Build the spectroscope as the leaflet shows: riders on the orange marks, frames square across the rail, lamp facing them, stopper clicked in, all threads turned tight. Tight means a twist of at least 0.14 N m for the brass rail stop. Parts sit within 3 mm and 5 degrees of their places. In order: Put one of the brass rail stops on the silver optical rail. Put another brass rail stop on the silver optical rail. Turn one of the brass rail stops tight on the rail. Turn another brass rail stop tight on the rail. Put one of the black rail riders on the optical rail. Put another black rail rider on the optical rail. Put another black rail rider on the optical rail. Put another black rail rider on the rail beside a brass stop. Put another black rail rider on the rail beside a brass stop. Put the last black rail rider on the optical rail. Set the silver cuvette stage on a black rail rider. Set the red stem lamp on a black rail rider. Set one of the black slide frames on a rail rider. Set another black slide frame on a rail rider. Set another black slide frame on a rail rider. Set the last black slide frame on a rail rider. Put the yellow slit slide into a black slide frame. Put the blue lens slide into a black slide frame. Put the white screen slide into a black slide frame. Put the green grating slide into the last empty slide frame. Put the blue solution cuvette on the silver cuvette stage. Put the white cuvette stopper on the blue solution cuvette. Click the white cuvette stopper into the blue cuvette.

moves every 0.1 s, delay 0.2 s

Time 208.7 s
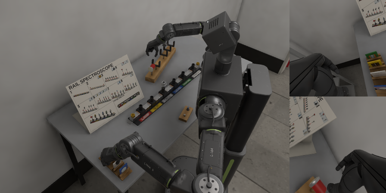C545 R510729567500600500403500523021t513516604i513563606m505537562r492534555l482533550e606688578 L466729377500600501597500477021t513484605i513437606m505463562r492466555l482467550e550684325

hold
hold
R505500505500511500500t500499500i500501500
R509502510500520500500t500495500i500505500
R509512510500521500500i500505500
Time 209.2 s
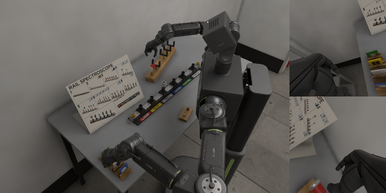C545 R510729567500600500403500523021t513516604i513563606m505537562r492534555l482533550e606688578 L467729377500600500597500478021t513484605i513437606m505463562r492466555l482467550e550684325

R507522507500514500500t500496500
R504531503
R502533501
R501532500
R501528500
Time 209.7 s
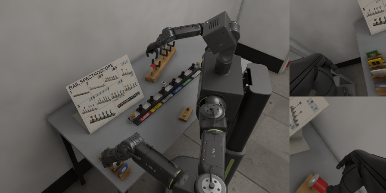C545 R512738570500600500410501543029t513511604i513568606m505537562r492534555l482533550e607689578 L467729377500600500597500478021t513484605i513437606m505463562r492466555l482467550e549684325

R501519500
hold
hold
hold
hold
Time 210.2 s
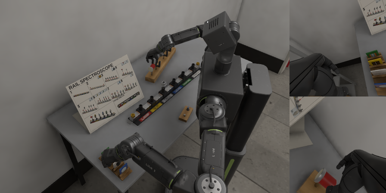C545 R512745570500600500410500543029t513511604i513568606m505537562r492534555l482533550e606689578 L467729377500600500597500478021t513484605i513437606m505463562r492466555l482467550e550684325

R501505499500500501500
R501511499
R501517499
R501518500
R501518500
R502517500
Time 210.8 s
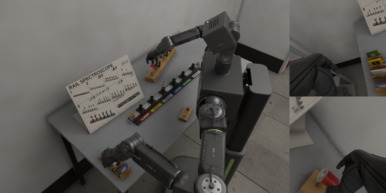C545 R512749570500600500410500543029t513511604i513568606m505537562r492534555l482533550e605689578 L467729377500600500597500478021t513484605i513437606m505463562r492466555l482467550e550684325

R502512499
hold
hold
hold
hold
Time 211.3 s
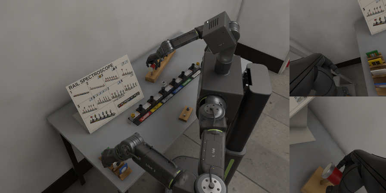C545 R512755570500600500410500543029t513511604i513568606m505537562r492534555l482533550e604689579 L467729377500600500597500478021t513484605i513437606m505463562r492466555l482467550e550684325

Rt500506500i500495500
hold
Rt500506500i500495500
Rt500504500i500494500
Rt500504500i500494500
Rt500504500i500494500
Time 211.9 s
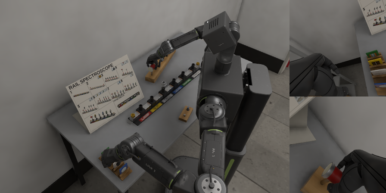C545 R512755570500600500410500543019t513517605i513562606m505537562r492534555l482533550e604689579 L467729377500600500597500478021t513484605i513437606m505463562r492466555l482467550e550684325

Rt500500499i500498500
Rt500507499i501491498r500500499l500500499
Rt501516496i502484495m500500497r500500497l500500498
Rt502522494i503479493
R500498500l501500498
R500496500t502522494i503480493m500500497r500500498l501500498
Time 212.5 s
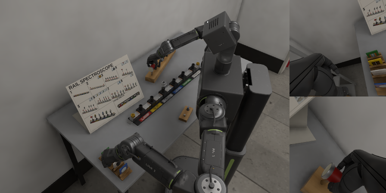C545 R512755570500600500410500543015t513519604i513557605m505537560r492534554l482533549e604689579 L466729377500600500597500478021t513484605i513437606m505463562r492466555l482467550e550684325

R500489500t502521494r500500498
R501480500m500500497r500500498l500500498
R501470498500499500500
R500462496501497500500m500500498r499500498l500500498
R498464488501488500500
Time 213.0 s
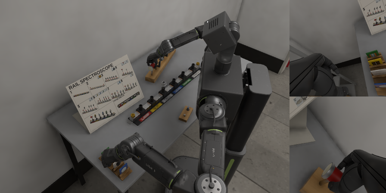C545 R512751570500600500410500543015t513520604i512557605m505537556r492534551l483533546e605689578 L466729377500600500597500478021t513484605i513437606m505463562r492466555l482467550e550684325

R496472477500476500500m500500498r500500498l500500498
R493481466500466500500
R492488460500460501500
R491492458500458501500m500501499r500501499l500501499
R491494458500458500500
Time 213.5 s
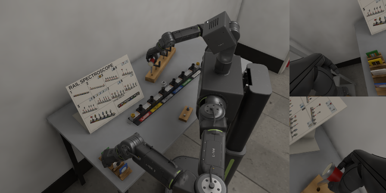C545 R510739560500600501401500510015t513520604i512557605m506537554r492534548l482533544e606688578 L467729377500600500597500478021t513484605i513437606m505463562r492466555l482467550e550684325

R491495458500457500500
R491495458499457500500
R491495458499457500500r499501499l500501500
R491494458499458500500
R491494458499458500500e456486499
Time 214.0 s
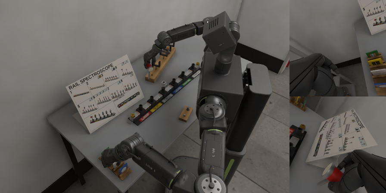C545 R506737544500600501411500455015t513520604i512557605m505538553r492535548l482534543e595684580 L466729377500600500597500478021t513484605i513437606m505463562r492466555l482467550e550684325

R492494458499457500500e453484497
R492495458500457500500e449486494
R492495458500457500500e447490491
R492495457500458500500e445491487
R492494457499458500500
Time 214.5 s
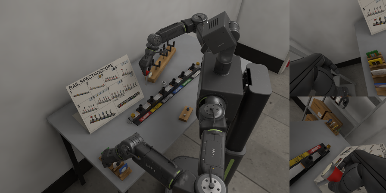C545 R503735527500600500454500411015t513520604i512557605m505538553r491536547l482535543e575679578 L466729377500600500597500478021t513484605i513437606m505463562r492466555l482467550e550684325

R491494458499458500500
R491494458499458500500
R492495458500458500500
R492495458500458501500e444499465
R492495458500458501500e446491459
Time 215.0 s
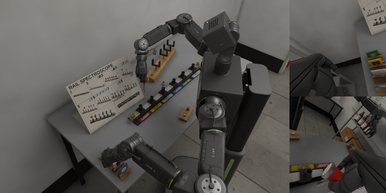C545 R498733509500600500515500401015t513520604i512557605m505538553r491536547l482535543e551677569 L466729377500600500597500478021t513484605i513437606m505463562r492466555l482467550e550684325

R492494458500458500500e448482452
R494501465500464500500e456484454
R496512475500475500500e469493465
R498517487500487501500e482500479
R501513496e492500490
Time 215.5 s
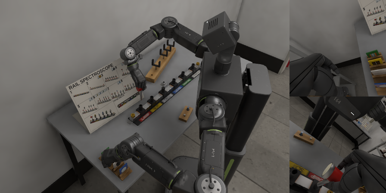C545 R495732491500600500568499426015t513520604i512557605m505538553r491536547l482535543e531673551 L466729377500600500597500478021t513484605i513437606m505463562r492466555l482467550e550684325

R502505501
hold
R501499501500500500500t501521493r500501500
hold
hold
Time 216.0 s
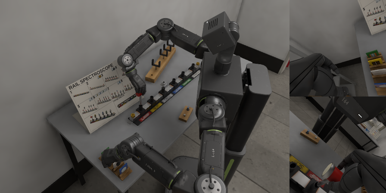C545 R494736489500600500573500432015t513520604i512557605m505538553r491536547l482535543e530673549 L467729377500600500597500478021t513484605i513437606m505463562r492466555l482467550e550684325

hold
R502500501
R502502501501499500500
R501503500502499499500
R501503500502499499500
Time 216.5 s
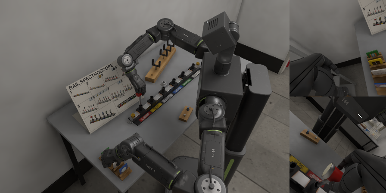C545 R494736489500600500573500432015t512520604i512557605m505538553r491536547l482535543e529673549 L466729377500600500597500478021t513484605i513437606m505463562r492466555l482467550e550684325

R501504500
R502505501
R502506501
R502506501
R501506501
